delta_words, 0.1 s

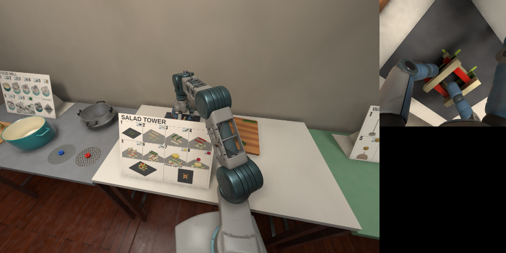R -42 608 662, 0 100 0, -98 0 18, 28, tips 0 -23 158, 124 0 139, 0 23 157, -124 0 138. Base. Camera 670, 0 71 71, 100 0 0

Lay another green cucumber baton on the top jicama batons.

R right 10 up 28 away 1 cw 2 close 1t500501500i500500500m500499500r500500500 B500500500
